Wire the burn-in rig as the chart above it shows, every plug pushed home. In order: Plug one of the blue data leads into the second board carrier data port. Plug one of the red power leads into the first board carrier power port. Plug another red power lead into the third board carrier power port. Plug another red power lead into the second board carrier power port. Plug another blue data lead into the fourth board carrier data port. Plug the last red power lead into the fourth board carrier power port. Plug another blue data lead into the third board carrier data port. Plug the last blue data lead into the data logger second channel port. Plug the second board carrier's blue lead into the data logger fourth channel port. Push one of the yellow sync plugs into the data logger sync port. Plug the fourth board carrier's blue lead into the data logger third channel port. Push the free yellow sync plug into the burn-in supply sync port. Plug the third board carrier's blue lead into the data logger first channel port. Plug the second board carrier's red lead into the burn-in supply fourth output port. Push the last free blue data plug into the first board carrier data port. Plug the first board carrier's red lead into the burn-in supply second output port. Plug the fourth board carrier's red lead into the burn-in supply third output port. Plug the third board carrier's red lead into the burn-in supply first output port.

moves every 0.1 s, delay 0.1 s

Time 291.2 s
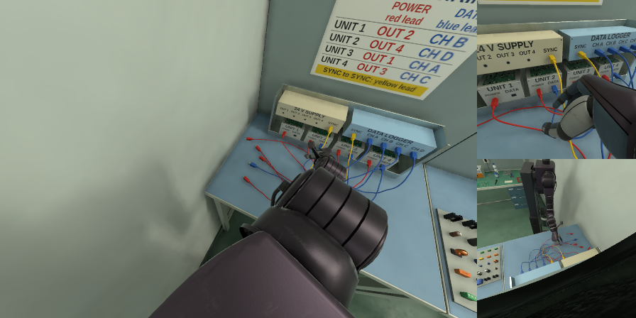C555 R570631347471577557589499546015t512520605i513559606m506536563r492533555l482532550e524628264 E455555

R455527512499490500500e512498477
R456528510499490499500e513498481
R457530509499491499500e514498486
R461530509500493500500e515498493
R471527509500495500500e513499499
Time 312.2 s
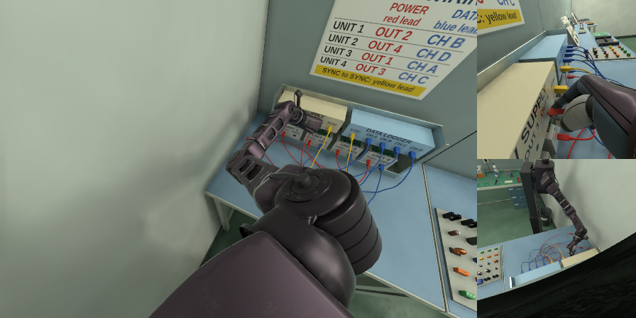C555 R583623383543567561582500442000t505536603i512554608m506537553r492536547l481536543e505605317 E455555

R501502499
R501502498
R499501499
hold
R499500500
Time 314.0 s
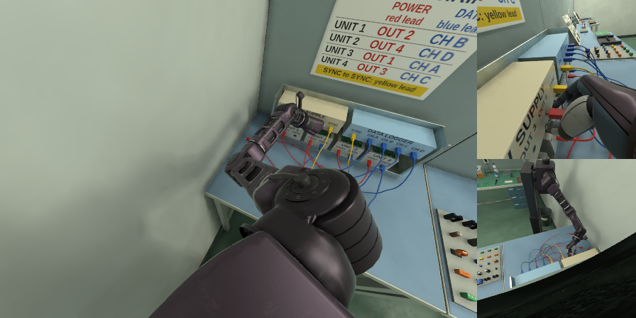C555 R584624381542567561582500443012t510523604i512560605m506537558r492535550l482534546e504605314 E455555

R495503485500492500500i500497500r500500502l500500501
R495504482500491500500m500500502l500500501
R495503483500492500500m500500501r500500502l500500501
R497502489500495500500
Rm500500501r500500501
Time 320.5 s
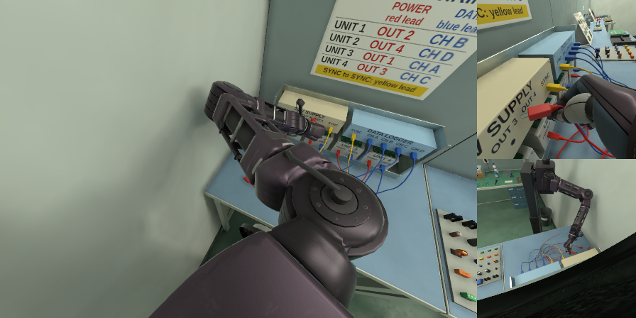C555 R582625376533567566589500455000t507541603i516536603m505538555r492535550l482534545e493562333 E455555

R492502485500499500500t507504499i500498499l500500499e490505494
R487504477500498500500t507504500i500499500m500500501e483510489
R484507474500495499500r500500501l500500501e479518484
R482509474500490499500m500500502
R482510478500487500500
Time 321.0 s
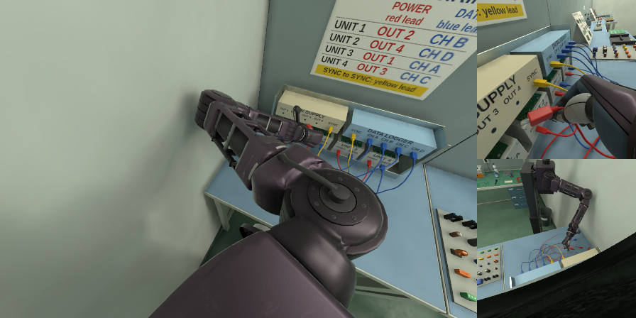C555 R576627366530567568592500460000t506540604i515536603m505538555r492535550l482534545e483570325 E455555

R483510482499486501500
R485510486499485501500
R486510487499485500500e492524481
R485509487499485500500e494519484
R485509487500486500500e496516486
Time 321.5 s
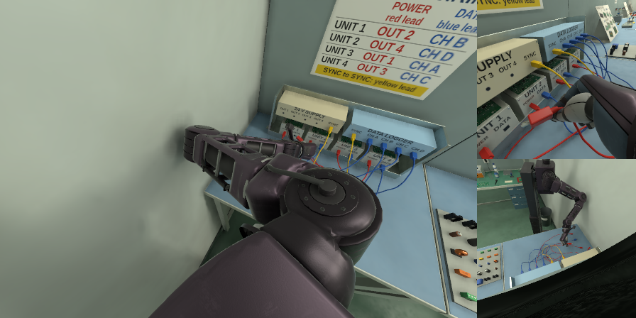C555 R567633358510568572599500486000t506540604i515536603m505538556r492535551l482534546e477583314 E455555

R485510487500486500500e497515486
R484510486499486500500e498514487
R483510485499485500500e498514487
R483511485500485500500e499513488
R481512485500485500500e499510490
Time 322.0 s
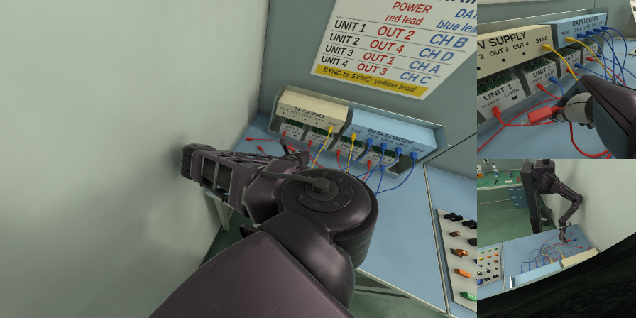C555 R558638351491569572599500513000t506540604i515536603m505538556r492535551l482534546e476591307 E455555

R479514484499486500500e499507492
R477515482499486500500e498505493
R474516480500486500500e498504493
R472518479500487500500e497503493
R471518478499488500500e496501494
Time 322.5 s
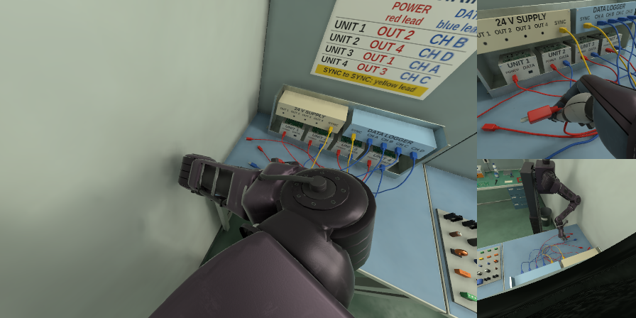C555 R545647342473570566592500538000t506541604i515536603m505538556r492535551l482534546e474593303 E455555

R471519478499489500500e494504486
R471520479500490500500e491510473
R476522483500492500500e493513470
R485523489499495500500
R493521495
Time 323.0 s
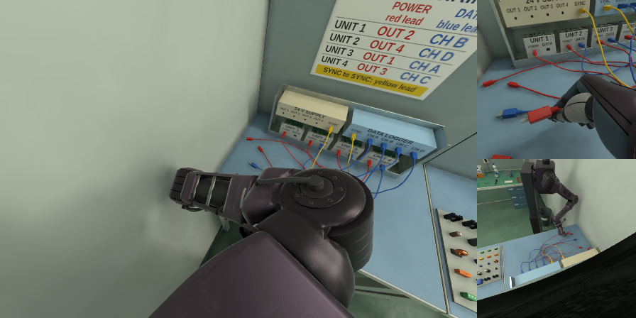C555 R531658332462570560584500554000t506541604i515536603m505538556r492535551l482534546e471598292 E455555

R498516498500499500500
R500509499
R500503499
Rt506506499i500497499
Rt506506498
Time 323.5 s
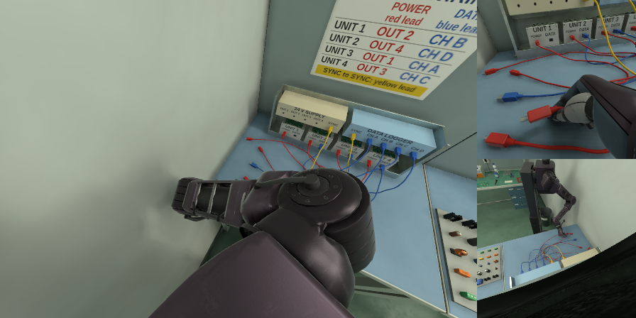C555 R530663332461570560583500555000t507541604i515536603m505538556r492535551l482534546e472600291 E455555

Rt507507498i501495498m500499500r500500499l500500499
Rt507509498m500499499r500500498
Ri501494497l500500498
Rt507510497m500500498r500501498l500501498
Rt506510497r500501498
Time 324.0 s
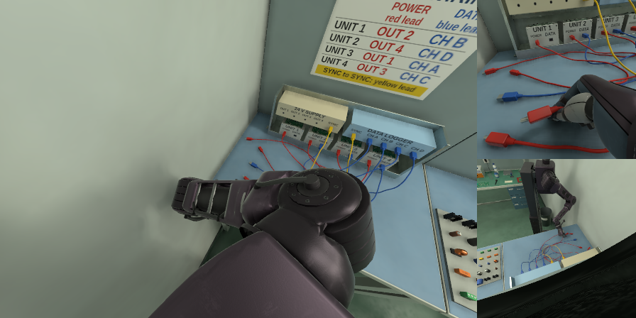C555 R530663332461570560583500555000t507541604i516535603m505539555r492535549l482534544e472600290 E455555

hold
hold
hold
Rt506506498i500497499
Rt505494501i498509502m500500501r500500501l500500501
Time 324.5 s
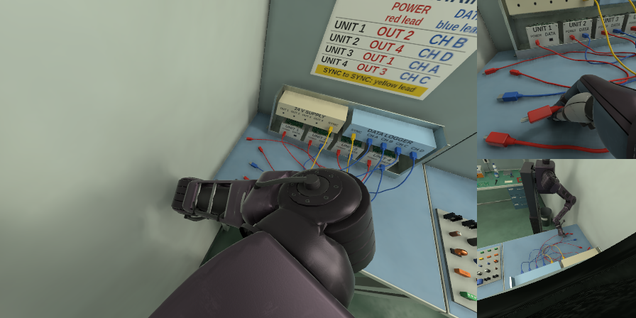C555 R530663332461570559583500555000t507541604i516535603m505539555r492536547l481535543e472600290 E455555

Rt505481501i497522503m500499504r500498506l500499503
Rt506477501i498525502m500498508r500497506l501498506
Rt507473501i497527501r500498506
Rt505479501i498519501m500500502r500500504
Rt501489500i499506500m500500501r500500502
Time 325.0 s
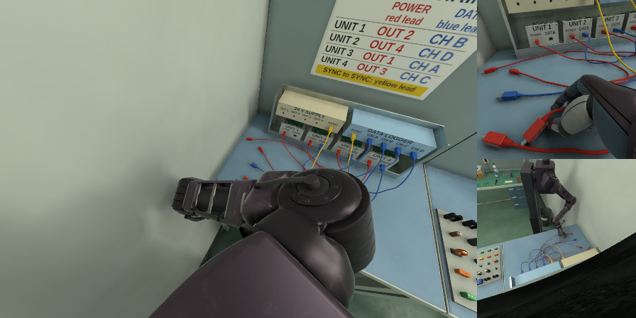C555 R530664331461570559583500555016t513520604i513559605m505537562r492533554l482533549e472600290 E455555

Rt500499500m500500501l500500501
hold
Rt499503500i500499500
hold
hold
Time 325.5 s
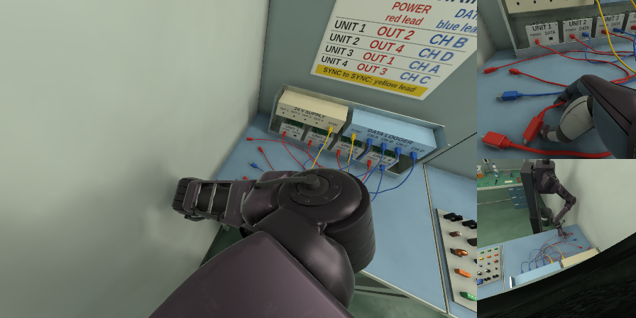C555 R530664331461570559583500555021t513516604i512563605m505536562r492533555l482533550e472600290 E455555

R501494497499498499500t500501500i500498500
R503488494499495499500t501506499i501494499m500500498r500501499l500500499e502500503
R504484493498491498500t500501500i500499500m500501500r500501500l500499500e505502506
R505483494497487497500t500505500i500495500m500500499r500500499l500500499e507505506
R504484496496484496500t500499501i500500501m500500501r500500501l500500501e507513489
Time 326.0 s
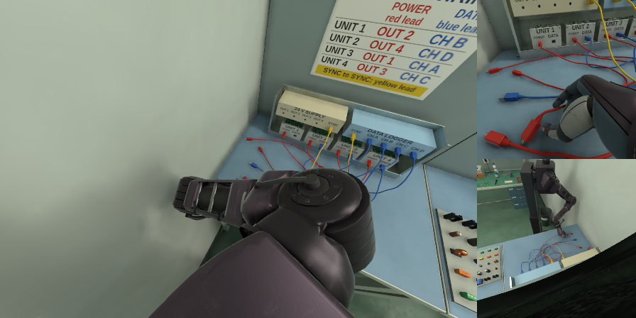C555 R531659329457573553578499563016t513520604i513559605m505537561r492534555l482533550e474601292 E455555

R502489497497488497500t500505499i500495499m500500499r500500499l500500499e504513480
Rt500501500i500498500m500500501r500500501l500500501e501507487
Rt500499500i500501500
R499500500
hold
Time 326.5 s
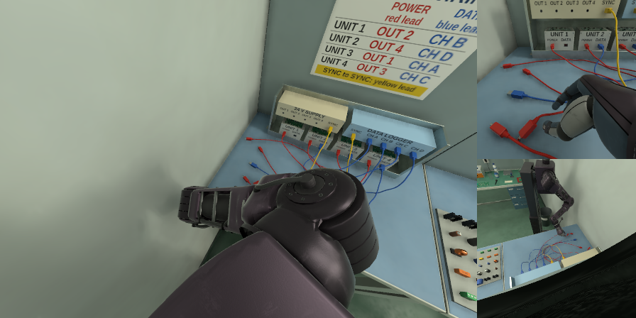C555 R532655328453576545569500573012t513522604i513557605m505537562r492534555l482533550e475604287 E455555

hold
hold
R501492507500499499500
R502485517499499499500
R504477527498499498500e500493514
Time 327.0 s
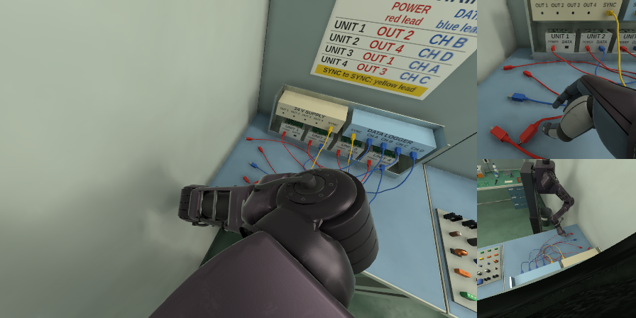C555 R532652332453577544568499573015t513520604i513559605m505537562r492534556l482533550e475603289 E455555

R505471535498499498500e501493515
R506467538498499498500e503494516
R505468536498499498500e505498513
R505472531499499498500e508506505
R503478524499499498500e511514495
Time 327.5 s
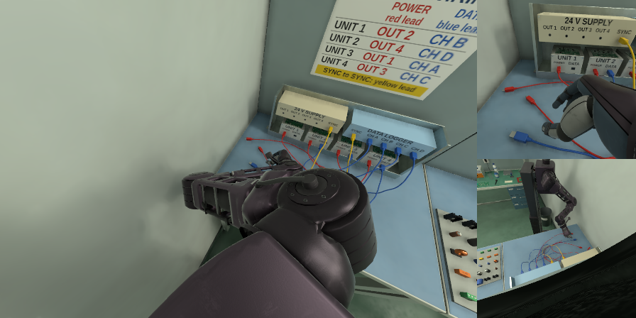C555 R535638349455580540567500575015t513520604i513559605m505537562r492534556l482533550e476601295 E455555

R501487513e509513492
hold
hold
hold
R500499500
R504498501501500499500
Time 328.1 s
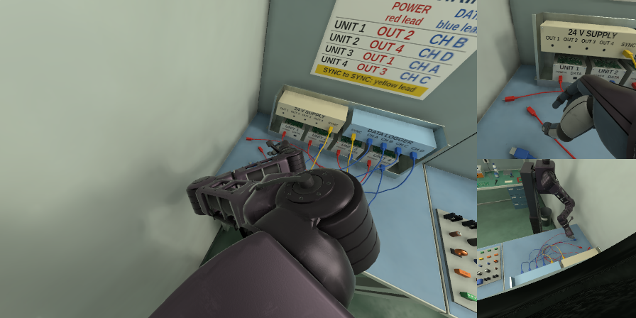C555 R536634354456581539566500575015t513520604i513559605m505537562r492534556l482533550e480605294 E455555

R509494503503500496500e509509497
R515490505505500494500e515516493
R520486507506499492500e522520492
R521482509508497490500e529523490
R520479511509495489500e535526486
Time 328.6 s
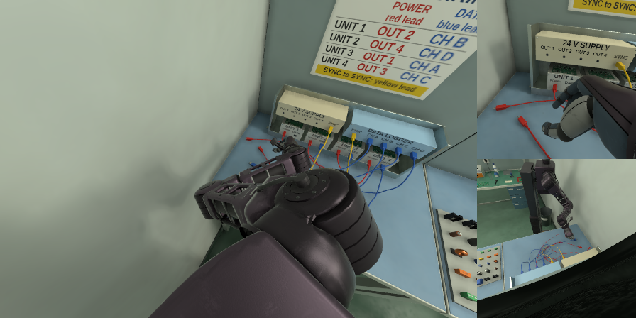C555 R543629357464582544565488575015t513520604i513559605m505537562r492534556l482533550e489613291 E455555

R515477512510492488500e542527483
R507476512510489488500e547526479
R498479510508486489500e552523476
R488485507506483490500e557519473
R479493502503480492500e558514471
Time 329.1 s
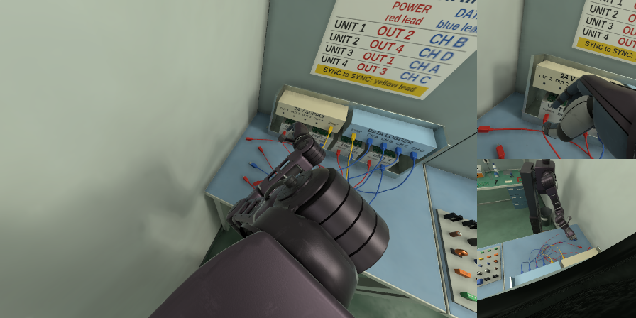C555 R548617364472581551544464582015t513520604i513559605m505537562r492534556l482533550e514626279 E455555

R471503496499478494500e561508469
R467513489496477496500e560501469
R465521480492477498500e557495470
R466528472489479499500e555490472
R470532467486481500500e550487475
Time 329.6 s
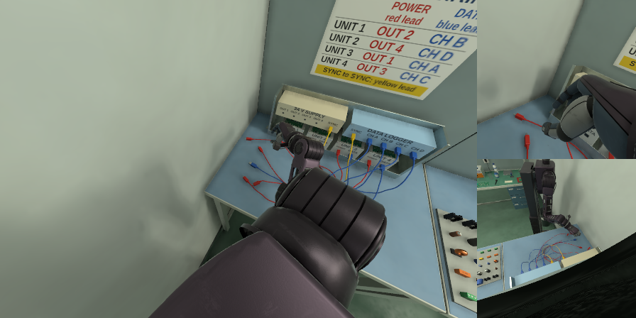C555 R533622359463586535508466594015t513520604i513559605m505537562r492534556l482533550e539627266 E455555

R475533463484483501500e545484478
R480530462485486501500e538483482
R485526464486489501500e531485485
R490521470488492501500e524487490
R494514478491495501500e517490493
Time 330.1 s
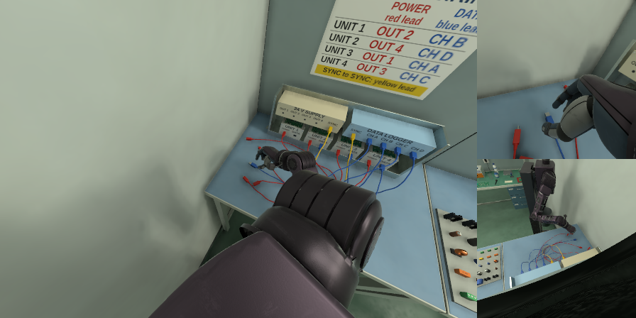C555 R520639338457590497479493598015t513520604i513559605m505537562r492534556l482533550e563618254 E455555

R496508486494497501500e510493496
hold
hold
hold
hold
hold
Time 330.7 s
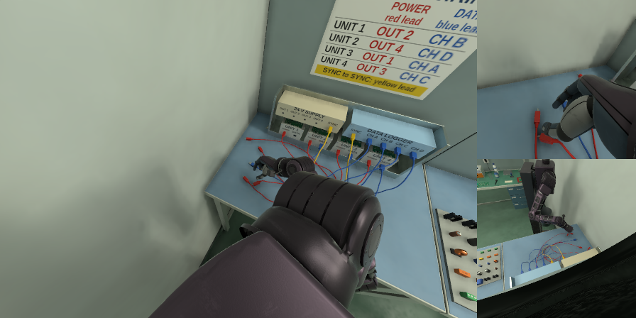C555 R519643333457589489476500597015t513520604i513559605m505537562r492534556l482533550e566616253 E455555

R498500501
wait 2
R499500500
hold
R500500500
R506502501
R514504501
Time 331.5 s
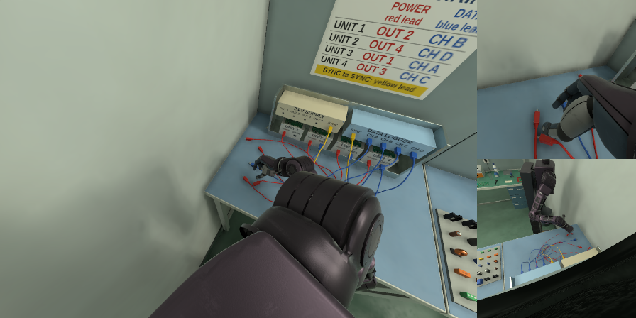C555 R520643333457589489476500597015t513520604i513559605m505537562r492534556l482533550e566616253 E455555

R525507502
R531511502500500499500
R518517500
R501520498
R494514498
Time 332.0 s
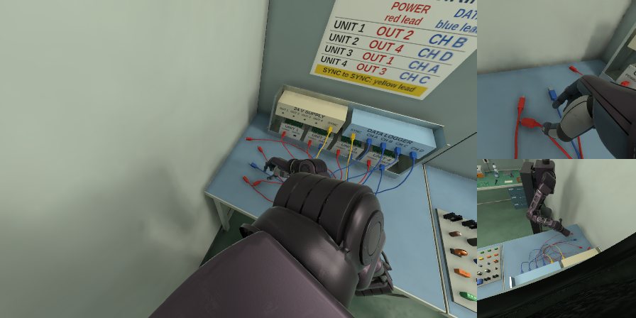C555 R531648334457590489475500597015t513520604i513559605m505537562r492534556l482533550e570613251 E455555

hold
hold
hold
R491509498e502499501
R483518496500499500500e500501501
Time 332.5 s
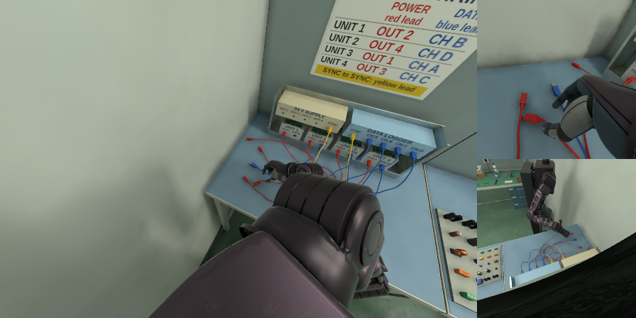C555 R530651333457590489476500597015t513520604i513559605m505537562r492534556l482533550e569614251 E455555

R482521496e495504500
R485519497e496503501
R490515498e501500502
R495511499e504498503
hold
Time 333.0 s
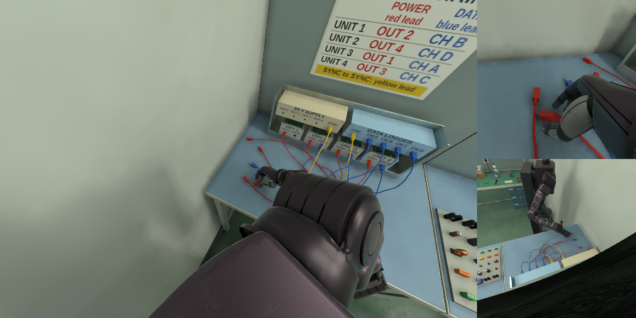C555 R523661332457590489475500597015t513520604i513559605m505537562r492534556l482533550e568615251 E455555

R499501499
hold
hold
Rt500504500i500496500
hold
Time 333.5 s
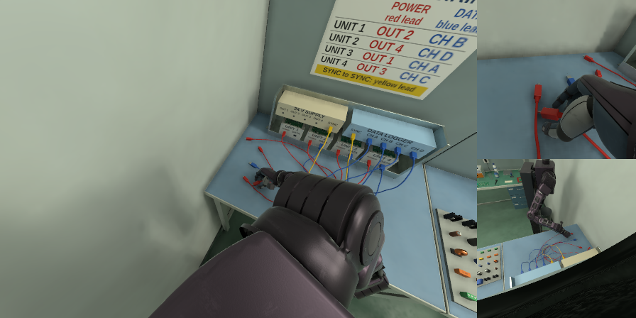C555 R522662332457590489475500597015t513520604i513559605m505537562r492534556l482533550e569614252 E455555

Ri500496500
Rt500503500i500495500
Rt500503500i500495500
Ri500495500
Rt499503500i500495500
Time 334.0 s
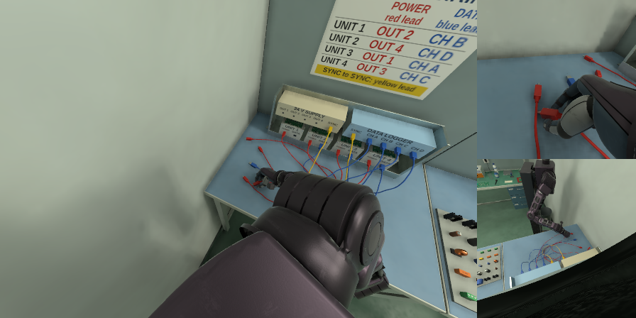C555 R522662332457590489475500597006t513526604i513551605m505537562r492534556l482533550e569614252 E455555

Rt500503500i501495500
Rt500501501i500499500
Rt501504499i501494498r500500499l501500499
Rt501510497i501489496m500500497r500500497l501500498
Rt502515495i503485494
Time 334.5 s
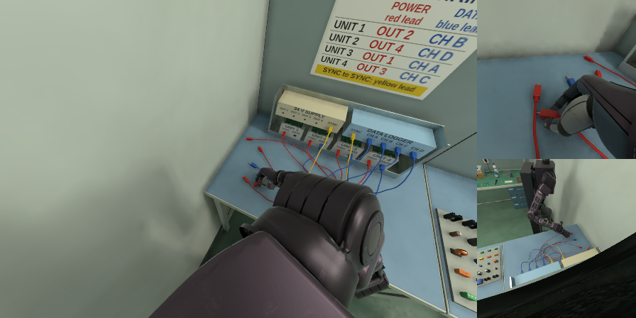C555 R522662332457590489475500597004t513526605i513549606m505537562r492534555l482533550e569614252 E455555

Rl501500498
R499496500t501515495i502485494m500500497r500500498l500500498
R501490501i501485494r500500498
R504482502500502501500t502515495m500500497r500500498l500500498
R507476503501505501500m500500497r500500498l500500498
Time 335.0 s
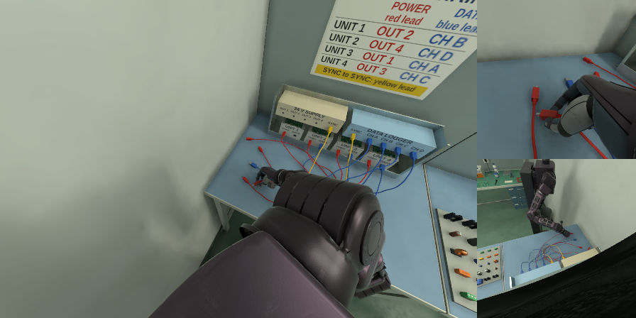C555 R523659332457590489475500597002t512527604i513548605m505537558r492534552l482533547e569614252 E455555

R511478505501510502500
R515481508500515503500m500500498r500500498l500501498e500498492
R516486509500518504500t503515495m500500498r500500498e504495493
R515489509500519504500e506494494
R514491508501519504500e505495495
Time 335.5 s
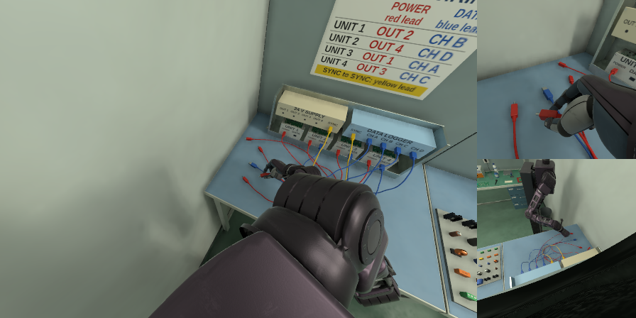C555 R531649336450587502503499600002t513527604i514548605m505537554r492534549l482534544e572611248 E455555

R514491508501519503500m500501499r499501499l500501499e503496495
R514491508501518503500e501498495
R514490507501518504500e499499495
R514490506501518504500e498500495
R513490506501519503500r500501499e493504495
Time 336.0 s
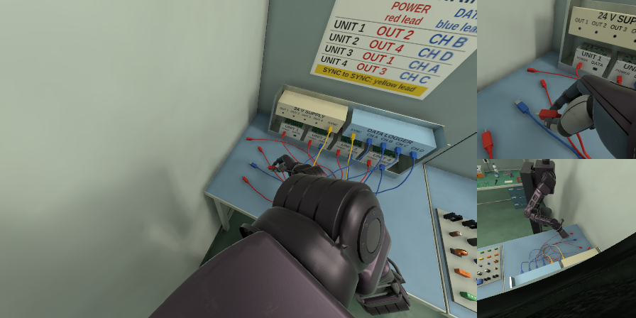C555 R539643341448583521536499593003t513527604i514548605m505538553r491535548l482535543e572610245 E455555

R513490506502519503500e491505496
R514489506502519503500e493504497
R514489505502519503500e496502498
R513489504502518502500e497502500
R513489504503518502500e498502501
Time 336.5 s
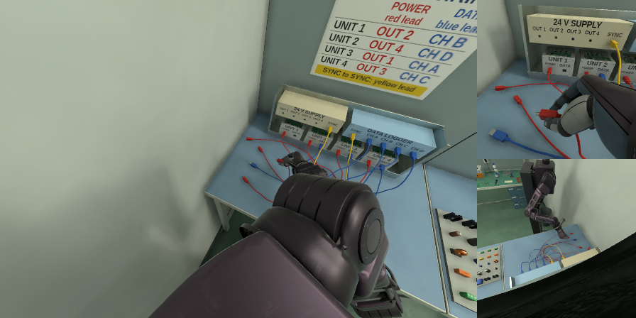C555 R548638344455579541566499575003t513527604i514548605m505538553r491535547l482535543e569612243 E455555

R513489505503519502500e497504503
R513489506503519502500e489509505
R512489506503518502500e481514506
R512490507504519502500e476517509
R511491508504519501500
